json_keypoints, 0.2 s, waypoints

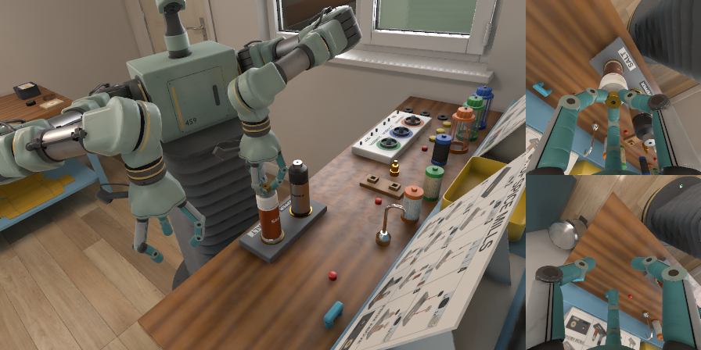R 515 -260 235, 0 0 -100, -43 90 0, 60, tips 0 -38 146, 33 19 146, -33 19 146. L 430 -6 189, 0 1 -100, -99 -15 0, 18, tips 0 16 146, 14 -9 146, -16 -9 145. Base. Camera 1023 -326 680, -73 39 -56, 54 84 -11
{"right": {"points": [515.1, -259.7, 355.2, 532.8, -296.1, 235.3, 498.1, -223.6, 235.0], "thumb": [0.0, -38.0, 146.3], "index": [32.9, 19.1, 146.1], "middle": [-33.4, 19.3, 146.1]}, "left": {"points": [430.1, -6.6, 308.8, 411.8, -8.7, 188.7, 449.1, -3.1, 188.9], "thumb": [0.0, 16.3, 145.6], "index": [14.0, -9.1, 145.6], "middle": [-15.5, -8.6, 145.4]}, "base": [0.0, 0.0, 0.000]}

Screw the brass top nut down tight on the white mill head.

{"right": {"points": [515.5, -259.5, 354.9, 533.3, -296.0, 235.0, 498.4, -223.3, 234.8], "thumb": [0.0, -37.9, 146.3], "index": [33.0, 19.2, 146.0], "middle": [-33.1, 19.0, 146.1]}, "left": {"points": [430.9, -6.4, 306.6, 419.4, -5.4, 186.7, 442.0, -7.6, 186.6], "thumb": [0.0, 0.0, 136.7], "index": [-4.9, 5.9, 132.7], "middle": [5.7, 2.7, 132.3]}}
